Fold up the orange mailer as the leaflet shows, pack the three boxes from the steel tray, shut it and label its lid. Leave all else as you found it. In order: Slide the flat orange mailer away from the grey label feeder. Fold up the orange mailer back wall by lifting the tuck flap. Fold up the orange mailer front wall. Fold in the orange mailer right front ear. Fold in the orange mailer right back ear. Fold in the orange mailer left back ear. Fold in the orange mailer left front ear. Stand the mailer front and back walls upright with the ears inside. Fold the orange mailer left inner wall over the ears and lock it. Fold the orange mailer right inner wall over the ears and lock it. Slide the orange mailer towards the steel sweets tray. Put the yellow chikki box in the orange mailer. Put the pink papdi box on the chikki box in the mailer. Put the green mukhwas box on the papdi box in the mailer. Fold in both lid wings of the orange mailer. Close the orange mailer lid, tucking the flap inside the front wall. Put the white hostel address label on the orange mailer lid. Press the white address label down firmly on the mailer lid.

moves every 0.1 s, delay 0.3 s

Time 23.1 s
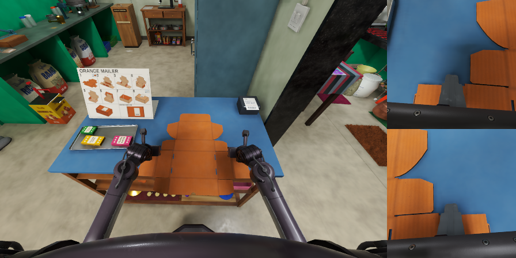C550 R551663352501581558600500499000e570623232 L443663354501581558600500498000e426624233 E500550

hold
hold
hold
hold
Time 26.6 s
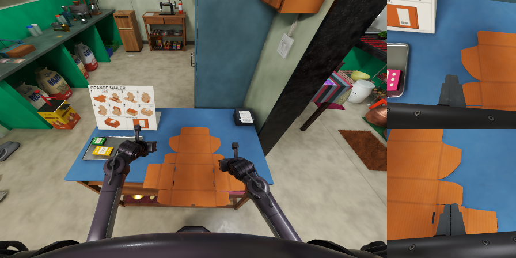C550 R535670341489580559598501517008e574621225 L441657363513574566599491489000e432625236 E500550

R455518475503484501540 L514485536504510491500
R455518475503484501540 L515485536504510491500
R458516477503485501528 L514486533504509491500
R474510485502491501500 L509491520503506494500
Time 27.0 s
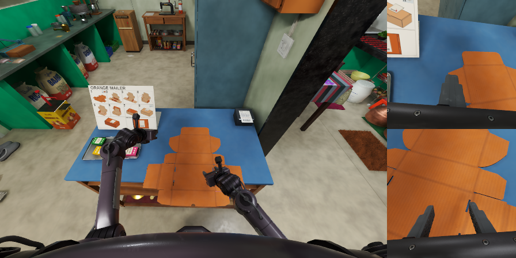C550 R515678330474577558591500541065e576620222 L446651379532565569595479476000e436624253 E500550

R491502494
R500499498
hold
hold
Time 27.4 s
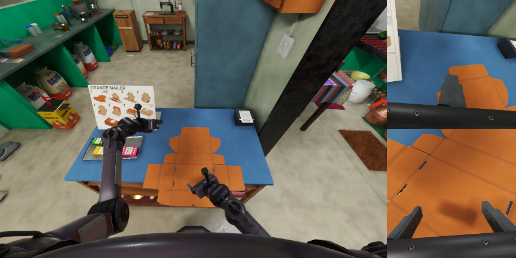C550 R501684322463575556583500556100e575620221 L451647390546558567589471464000e435618269 E500550

hold
R501500501
hold
hold
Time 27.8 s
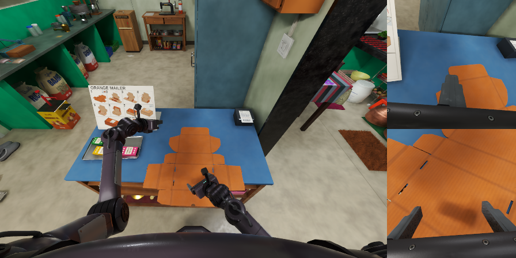C550 R501684322463574556583500556100e575620222 L450646390546558568589471464000e435619269 E500550

R500500499
hold
hold
R499507500 L504501504500503498500
R499514500 L508503509501506496500
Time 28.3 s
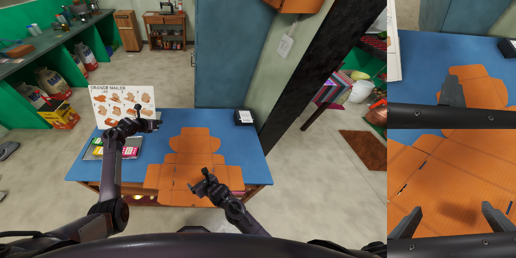C550 R501684322463575556583500556100e575620222 L450646390546558568589471464000e435619269 E500550

R499515500 L508503512501507495500
R500512500501500500500 L508503511501507494500
R500507499505500498500 L508502510501506494500
R500502498510500496500 L509502509501506495500
